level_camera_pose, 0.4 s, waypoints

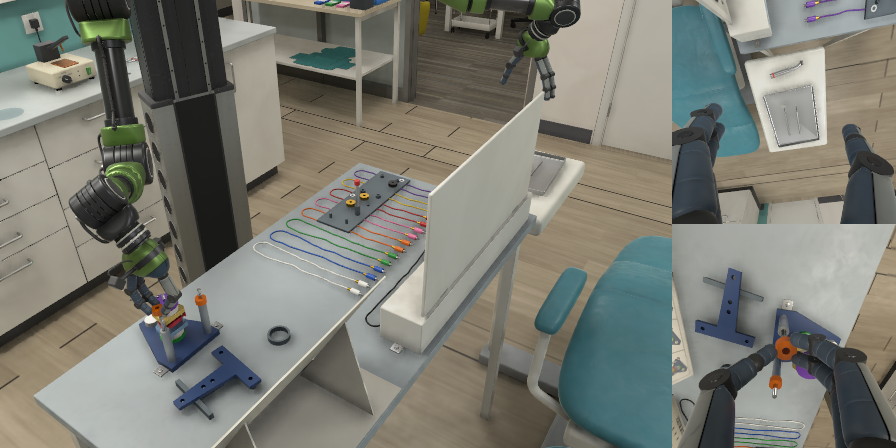R -368 750 858, 0 100 0, -93 0 37, 13, tips 0 -16 144, 12 15 146, -12 14 146. L 504 595 1553, -1 100 0, -63 -1 77, 126, tips 0 75 145, 12 -74 147, -12 -74 147. Base. Camera 909, -2 55 83, 100 3 0
R408687465500600500407500537013t500500500i500500500m500500500 L626649638499600500437499577126t500500500i500500500m500500500 B500500500

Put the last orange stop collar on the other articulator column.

R409689464496600502407496537000t500509497i500492497m500493497
